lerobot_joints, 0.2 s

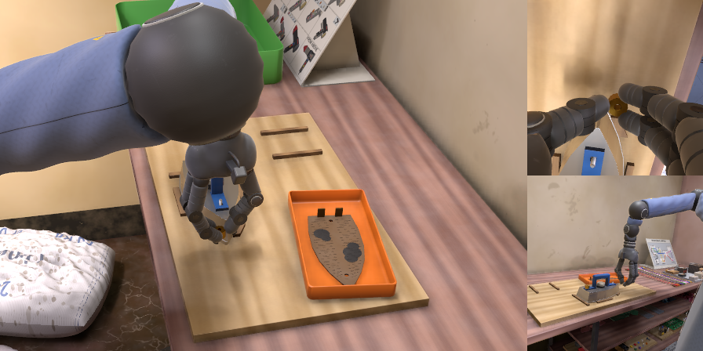R joints 128 47 -120 132 -72 18 -6, 571 -238 74, 0 1 -100, -100 4 0, 8, tips 0 -17 176, 15 13 178, -15 14 178. Torso joints 551. Base. Camera 220 -1218 830, 34 78 -53, 93 -38 3
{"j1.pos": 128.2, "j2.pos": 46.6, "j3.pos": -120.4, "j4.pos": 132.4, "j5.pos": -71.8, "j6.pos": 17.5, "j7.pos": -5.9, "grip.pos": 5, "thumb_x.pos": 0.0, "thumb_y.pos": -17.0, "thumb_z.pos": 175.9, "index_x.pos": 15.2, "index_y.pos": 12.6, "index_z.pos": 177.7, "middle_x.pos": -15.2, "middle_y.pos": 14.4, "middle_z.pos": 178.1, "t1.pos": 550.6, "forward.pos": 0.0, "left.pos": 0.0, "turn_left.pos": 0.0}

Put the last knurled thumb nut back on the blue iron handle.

{"j1.pos": 130.4, "j2.pos": 44.8, "j3.pos": -119.9, "j4.pos": 131.6, "j5.pos": -71.7, "j6.pos": 20.5, "j7.pos": -13.8, "grip.pos": 0, "thumb_x.pos": 0.0, "thumb_y.pos": -9.4, "thumb_z.pos": 173.2, "index_x.pos": 15.2, "index_y.pos": 7.7, "index_z.pos": 176.1, "middle_x.pos": -15.2, "middle_y.pos": 6.7, "middle_z.pos": 175.4, "t1.pos": 551.2, "forward.pos": 0.0, "left.pos": 0.0, "turn_left.pos": 0.0}
